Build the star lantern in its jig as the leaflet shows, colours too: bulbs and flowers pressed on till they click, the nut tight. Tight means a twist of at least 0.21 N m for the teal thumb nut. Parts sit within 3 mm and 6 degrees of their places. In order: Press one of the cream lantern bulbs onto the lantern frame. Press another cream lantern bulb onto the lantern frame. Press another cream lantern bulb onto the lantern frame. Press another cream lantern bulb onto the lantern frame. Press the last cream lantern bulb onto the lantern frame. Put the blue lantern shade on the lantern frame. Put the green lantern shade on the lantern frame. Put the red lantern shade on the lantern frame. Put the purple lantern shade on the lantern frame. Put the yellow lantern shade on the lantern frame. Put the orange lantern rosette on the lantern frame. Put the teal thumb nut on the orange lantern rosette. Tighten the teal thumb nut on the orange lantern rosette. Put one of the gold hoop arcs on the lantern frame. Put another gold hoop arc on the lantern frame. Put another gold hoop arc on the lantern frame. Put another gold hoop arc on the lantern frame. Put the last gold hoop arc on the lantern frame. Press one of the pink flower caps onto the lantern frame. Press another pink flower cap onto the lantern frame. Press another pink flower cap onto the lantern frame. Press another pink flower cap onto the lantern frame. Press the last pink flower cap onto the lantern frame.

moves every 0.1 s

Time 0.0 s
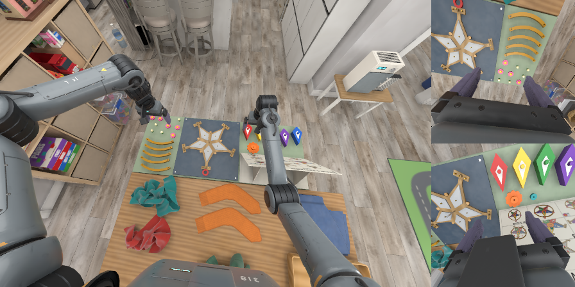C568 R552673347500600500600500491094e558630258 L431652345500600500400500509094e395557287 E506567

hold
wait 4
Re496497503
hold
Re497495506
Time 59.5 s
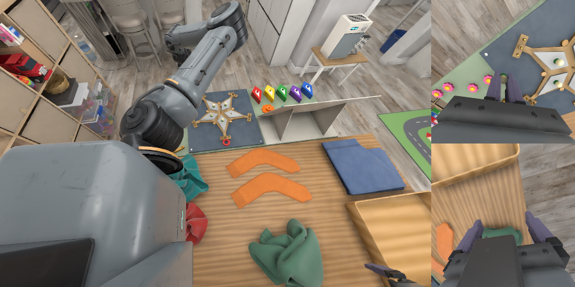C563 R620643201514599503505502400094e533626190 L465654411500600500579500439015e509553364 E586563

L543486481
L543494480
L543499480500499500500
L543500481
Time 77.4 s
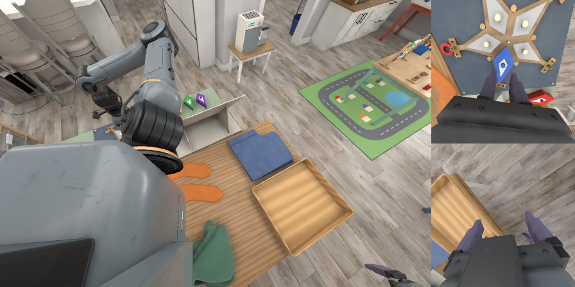C563 R625643207514599503507502400094e538626194 L391663356500600500482500598029e456569379 E586563

hold
hold
L500499500
hold
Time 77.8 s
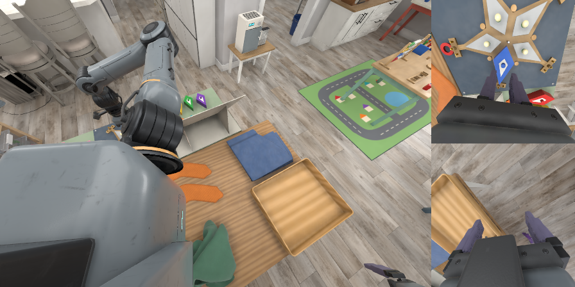C563 R625644207514599503507502400094e538626194 L391664356500600500482500598029e456569379 E586563

L501500502
L504500505
L512500513
L522500524
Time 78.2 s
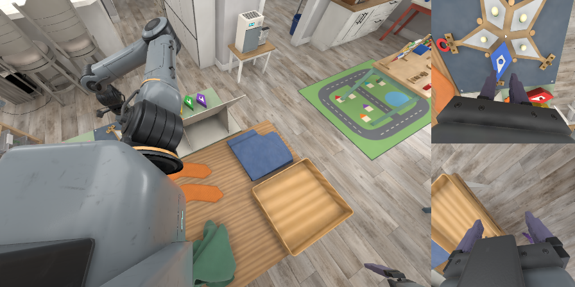C563 R625644207514599503507502400094e538626194 L395664360500600500482500598029e458567379 E586563

L530499534500499500500
L534499539
L535500540
L536501541500499500500
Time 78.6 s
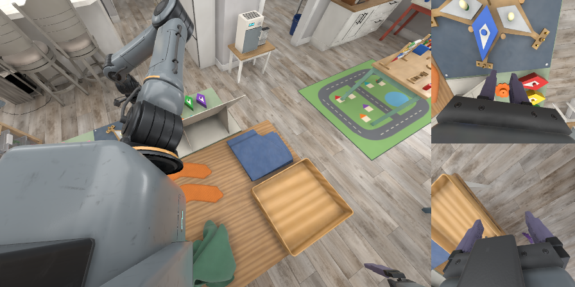C563 R625644207514599503507502400094e538626194 L410664377500600500481500598029e470555379 E586563

L536503541
L536507541
L536510541
L537512541501499500500
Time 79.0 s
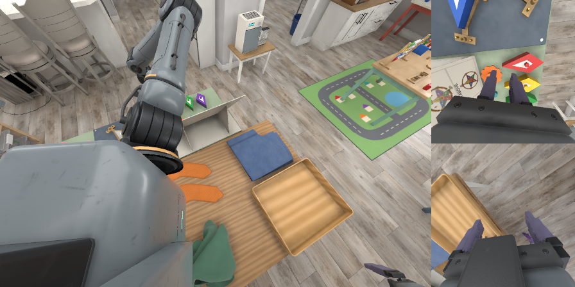C563 R625644207514599503507502400094e538626194 L425667396500600500480500598029e477549377 E586563

L536512541
L536513541500499500500
L536513541
L536513541
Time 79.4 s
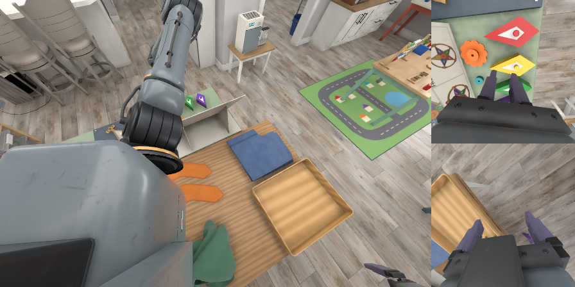C563 R625644207514599503507502400094e538626194 L441673414500600500479500598029e478548377 E586563

L534512540501499501500
L532512536
L525510527
L514506517
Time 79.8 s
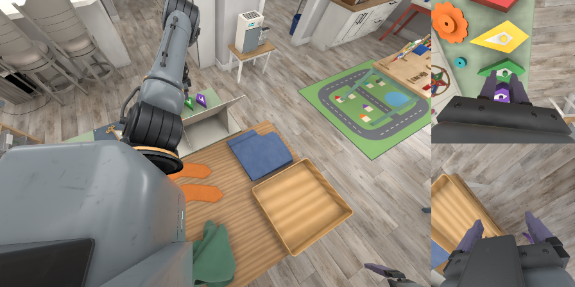C563 R625644207514599503507502400094e538626194 L452677427500600500478500597029e476553378 E586563

L506503508
hold
hold
hold
hold
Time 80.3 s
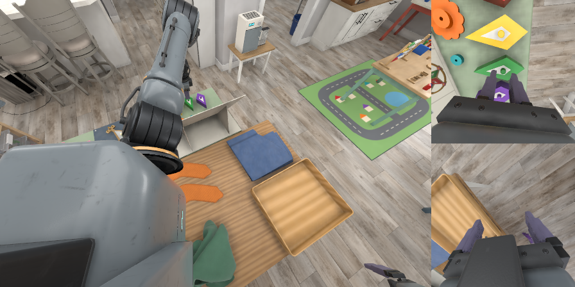C563 R625644207514599503507502400094e538626194 L454678430500600500478499597029e476554378 E586563

L500506500
L500512500
L500515500
L500515500
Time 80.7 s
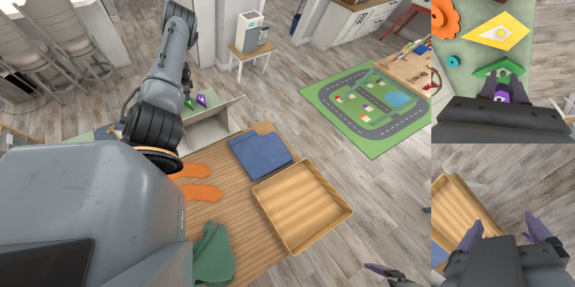C563 R625644207514599503507502400094e538626194 L454682430500600500478500597029e474557379 E586563

L500513500
L500509500500499500500
L500505500
hold
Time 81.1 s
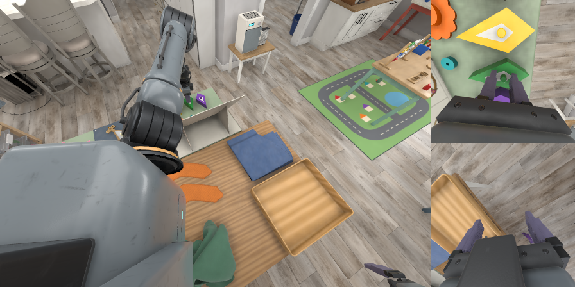C563 R625644207514599503507502400094e538626194 L454687430500600500477500597029e472560379 E586563

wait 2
L500499500500500500470
hold
L500500500
hold
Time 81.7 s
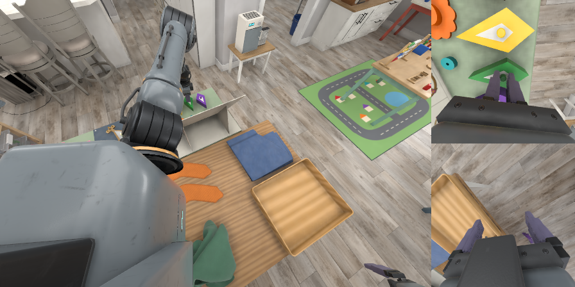C563 R625644207514599503507502400094e538626194 L454687430500600500477500597013e472560379 E586563

hold
hold
L500498500
L500494500
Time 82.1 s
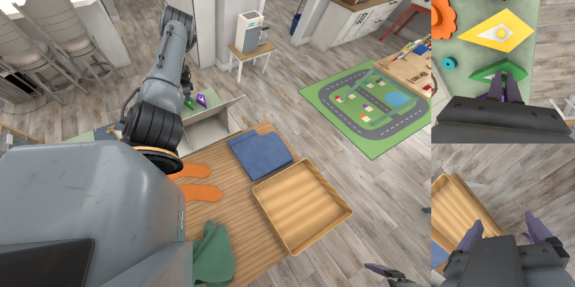C563 R625644207514599503507502400094e538626194 L454686429500600500477500597012e472560379 E586563

L500487500
L500479500500501499500
L494472496500505500500
L485470490500511500500
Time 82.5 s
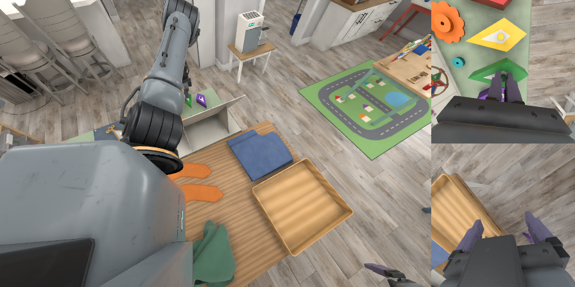C563 R625644207514599503507502400094e538626194 L452676428500600501482499598012e476554378 E586563

L475475483499518500500
L465483475499526500500
L459490471500531500500
L457496469500532500500
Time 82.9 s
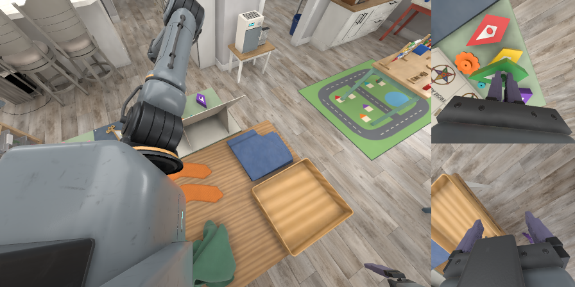C563 R625644207514599503507502400094e538626194 L437669417500600501523499597012e479550377 E586563

L456499469499532500500
L456500469499532500500
L456500469500533500500
L456500470500533500500
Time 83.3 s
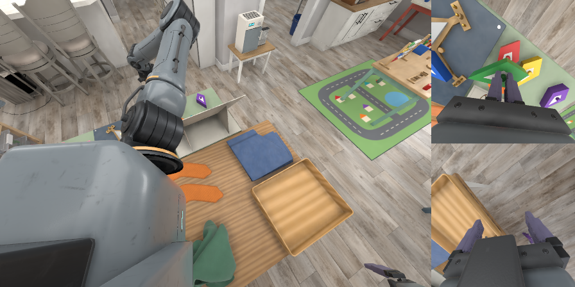C563 R625644207514599503507502400094e538626194 L420669405500600500562500579012e475556378 E586563

L457500470500532500500
L457500469500532500500
L457501469500533500500
L456500469500533500500
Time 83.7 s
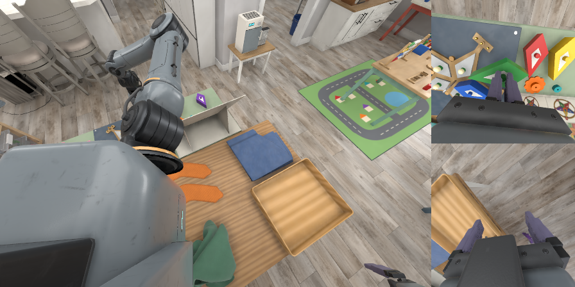C563 R625644207514599503507502400094e538626194 L401669391500600500592500540012e465564379 E586563

L456500469500532500500
L456500470500533500500
L457501470500533500500
L457502469500532500500
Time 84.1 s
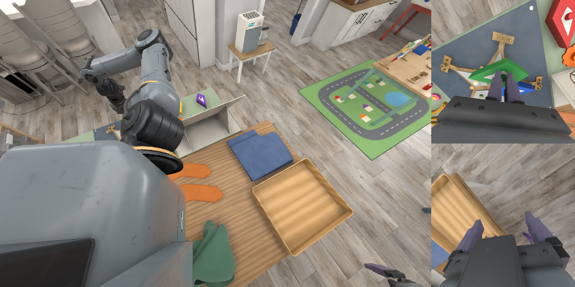C563 R625644207514599503507502400094e538626194 L380669375500600500599500485012e450573377 E586563

L457503469500532500500
L458506470500532500500
L462508474500529500500
L471509479500522500500
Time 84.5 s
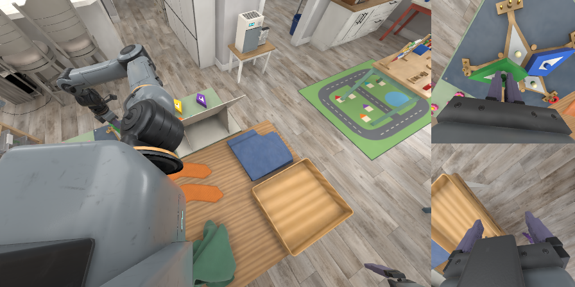C563 R625644207514599503507502400094e538626194 L363672363500600500583499444012e433581371 E586563

L482509487500514500500
L492509494500507501500
L498509499
L500509500
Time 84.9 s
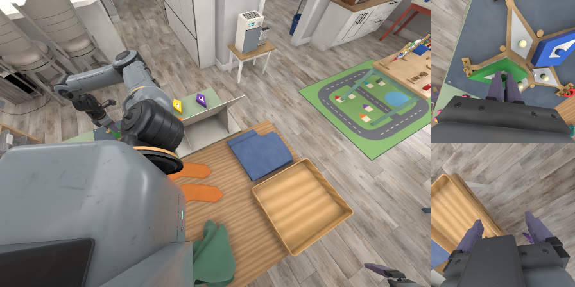C563 R625644207514599503507502400094e538626194 L359676360500600500577500436012e428584368 E586563

L500507500
L500504500
hold
hold
L500500500
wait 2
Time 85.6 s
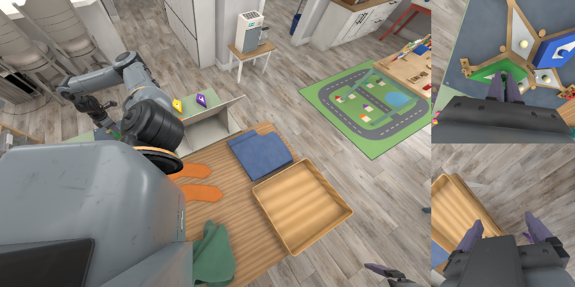C563 R625644207514599503507502400094e538626194 L359678360500600500577500436012e428585367 E586563

L500501501
L500503501
L500505500500501499500
L500506500
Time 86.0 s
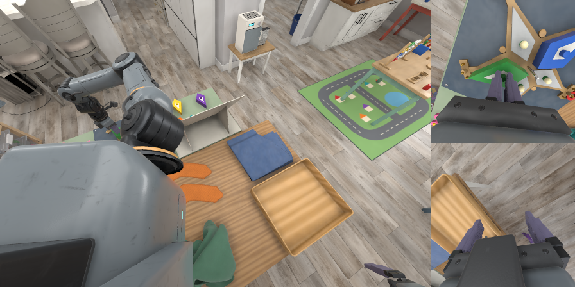C563 R625644207514599503507502400094e538626194 L359680360501600499577499436012e427586367 E586563

L500506500
L500505500
L500505500
L500505500
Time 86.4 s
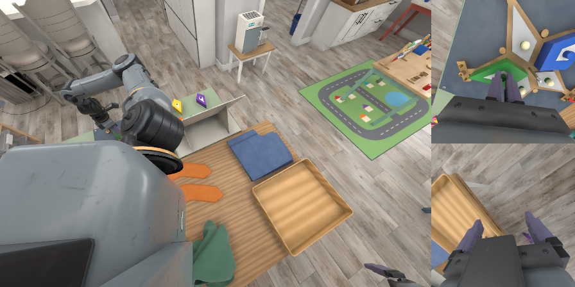C563 R625644207514599503507502400094e538626194 L360682360501600500576499436012e427587366 E586563

hold
hold
L500501500500500501518
L500500500
hold
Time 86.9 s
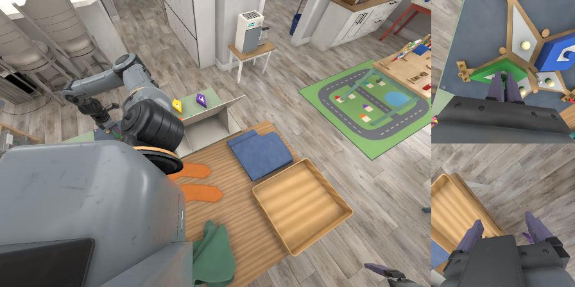C563 R625644207514599503507502400094e538626194 L360682360500600499576500436012e427587366 E586563

hold
L500497500
L500493501
L503487503
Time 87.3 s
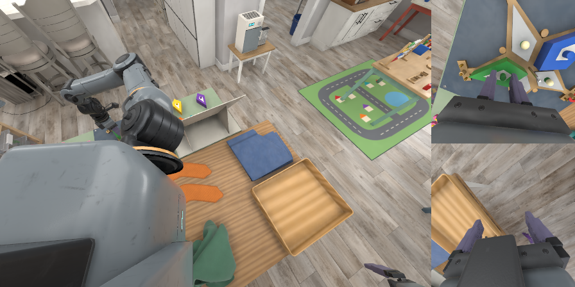C563 R625644207514599503507502400094e538626194 L360681360500600499577500436030e428586367 E586563

L508483506500501499500
L517485515
L526490523500502500500
L534496528500502500500
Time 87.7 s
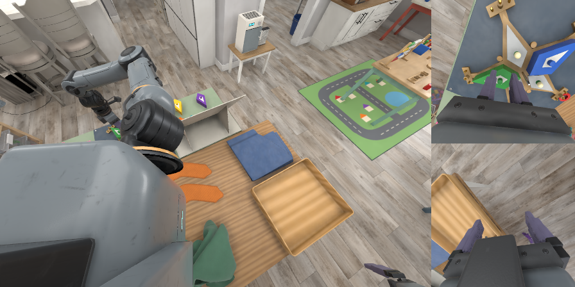C563 R625644207514599503507502400094e538626194 L366675367500600500575500434030e435582371 E586563

L537499530500502500500
L537500531500502500500
L537500532500502500500
L537501532500502500500
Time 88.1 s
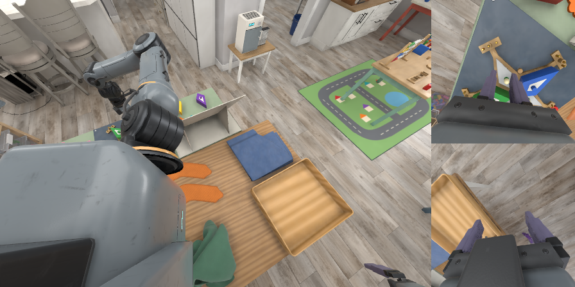C563 R625644207514599503507502400094e538626194 L383674381500600500573500432030e449575377 E586563

L537503532500502500500
L538504532500502500500
L537504532500502500500
L537504532500502500500
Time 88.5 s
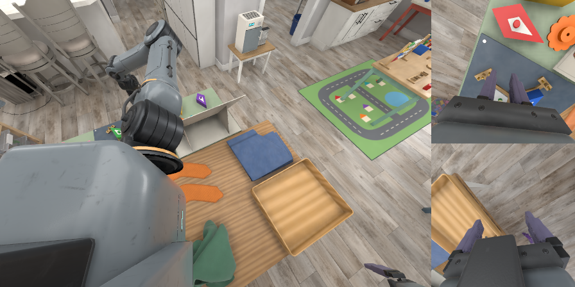C563 R625644207514599503507502400094e538626194 L397676393500600500571500430030e460568379 E586563

L537504531500502500500
L535504529500502500500
L530504525500502500500
L520503517
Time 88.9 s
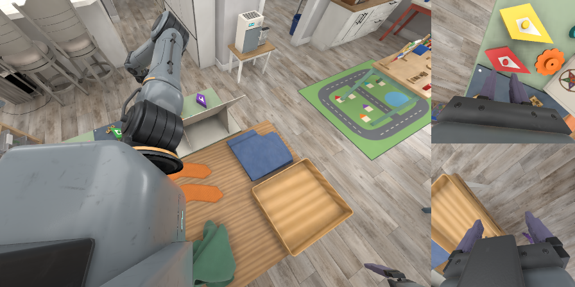C563 R625644207514599503507502400094e538626194 L413678408500600500569500428030e466563379 E586563

L510501510
L504500504
hold
hold
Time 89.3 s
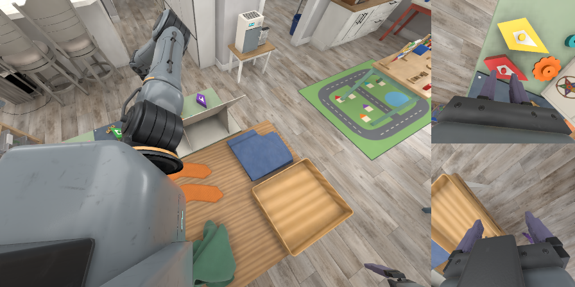C563 R625644207514599503507502400094e538626194 L416678411500600500569500427030e467563379 E586563

hold
L501507500
L501513500500501500500
L501516499
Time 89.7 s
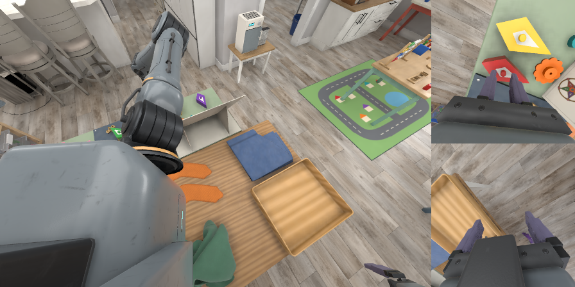C563 R625644207514599503507502400094e538626194 L417682411500600500568500427030e466564379 E586563

L500516500
L500512500
L499508500
L500505500
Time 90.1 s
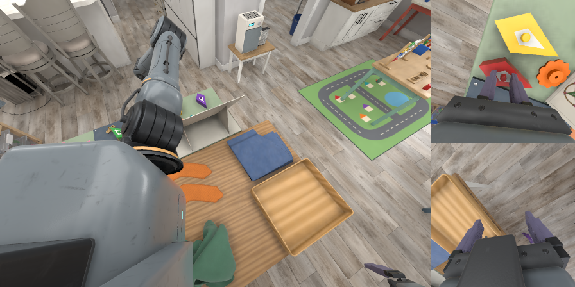C563 R625644207514599503507502400094e538626194 L417686411500600500568500427030e463567379 E586563

hold
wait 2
L500500500500500500470
hold
hold
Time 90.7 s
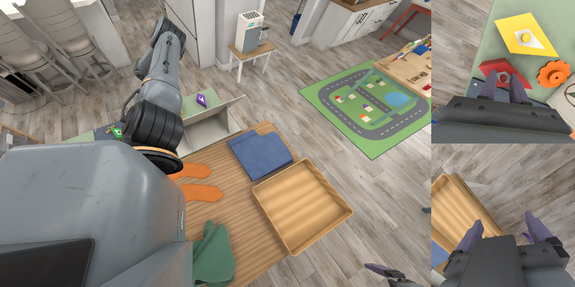C563 R625644207514599503507502400094e538626194 L417687411500600500568500427029e463567379 E586563

hold
hold
hold
L500497500
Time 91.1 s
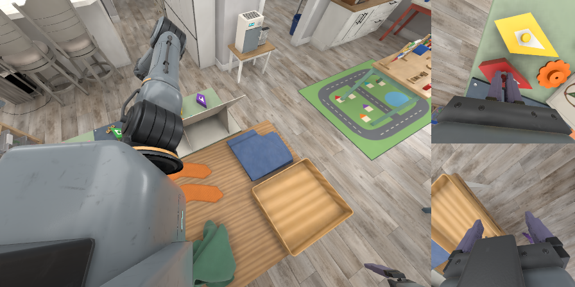C563 R625644207514599503507502400094e538626194 L417687410500600500568500427012e463567379 E586563

L499494500500499500500
L497487498500495500500
L494478494500489500500
L490472490500482500500
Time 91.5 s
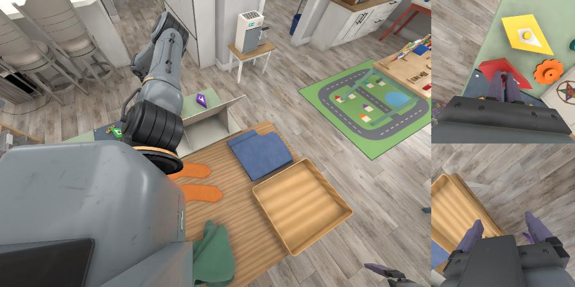C563 R625644207514599503507502400094e538626194 L415680409500600500576500436012e465564379 E586563

L485470485500474500500
L482473483500469500500
L482479482499468500500
L482487482499468500500
